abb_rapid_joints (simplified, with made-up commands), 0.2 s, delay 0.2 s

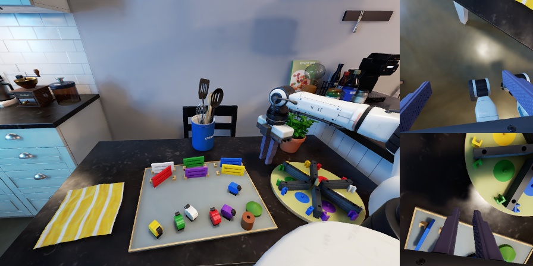R joints 94 96 -93 91 -91 91 108, 337 -598 102, 0 -1 -100, -92 38 0, 24. L joints 104 49 -88 115 104 -98 67, 396 194 200, 0 0 -100, 0 -100 0, 128. Torso joints 304. Base. Head -42 31. Camera 137 -60 526, 64 -57 -51, -67 -74 0
T_ROB_R: MoveAbsJ [93.6,95.5,-92.7,90.7,-90.6,90.9,107.7], v10, fine, tool0;
T_ROB_R: g_MoveTo 23.7;
T_ROB_L: MoveAbsJ [104.2,48.5,-87.6,114.6,104.1,-97.8,67.3], v10, fine, tool0;
T_ROB_L: g_MoveTo 128.0;
Set_torso [303.7];
Set_base [0.0,0.0,0.0];
Set_head [-42.1,30.9];

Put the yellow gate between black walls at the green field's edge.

T_ROB_R: MoveAbsJ [92.2,84.8,-91.3,90.3,-89.8,90.9,135.0], v300, fine, tool0;
